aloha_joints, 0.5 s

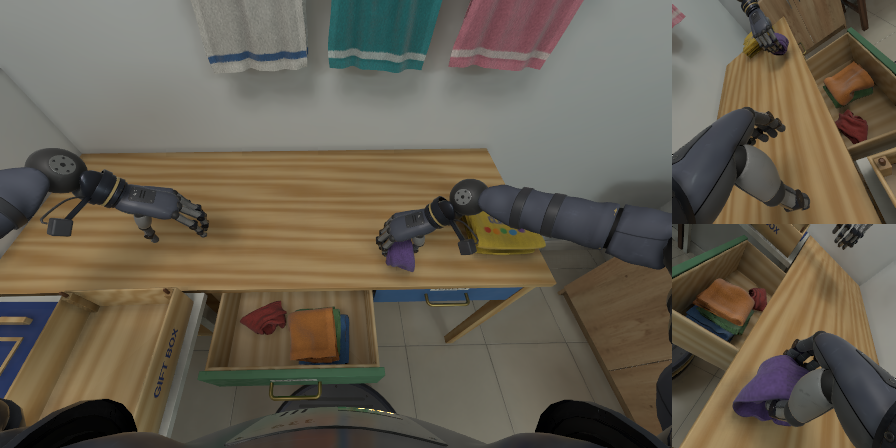R joints 67 50 -96 93 109 -43 -62, 474 -157 856, 0 2 -100, 2 100 2, 43, tips 16 18 124, 21 76 125, 4 76 125, -12 70 122, -27 72 109. L joints 45 73 -54 95 112 -67 -70, 460 350 953, 0 0 -100, -19 98 0, 88, tips 15 5 124, 21 -98 125, 4 -98 125, -12 -98 122, -27 -95 107. Torso joints 763. Base. Head 0 54. Camera 123 0 1464, 58 0 -81, 0 -100 0
[0.779, 1.268, -0.944, 1.649, 1.953, -1.172, -1.218, 0.92, 0.015, 0.005, 0.124, 0.021, -0.098, 0.125, 0.004, -0.098, 0.125, -0.012, -0.098, 0.122, -0.027, -0.095, 0.107, 1.176, 0.864, -1.682, 1.627, 1.900, -0.753, -1.088, 0.45, 0.016, 0.018, 0.124, 0.021, 0.076, 0.125, 0.004, 0.076, 0.125, -0.012, 0.070, 0.122, -0.027, 0.072, 0.109, 0.763, 0.000, 0.000, 0.000, 0.001, 0.949]

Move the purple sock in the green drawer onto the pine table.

[0.778, 1.268, -0.944, 1.649, 1.953, -1.171, -1.218, 0.92, 0.015, 0.005, 0.124, 0.021, -0.098, 0.125, 0.004, -0.098, 0.125, -0.012, -0.099, 0.122, -0.028, -0.099, 0.105, 1.221, 0.727, -1.751, 1.666, 1.769, -0.667, -0.854, 0.44, 0.015, 0.018, 0.124, 0.021, 0.076, 0.125, 0.004, 0.076, 0.125, -0.012, 0.070, 0.122, -0.027, 0.073, 0.109, 0.763, 0.000, 0.000, 0.000, 0.002, 0.948]
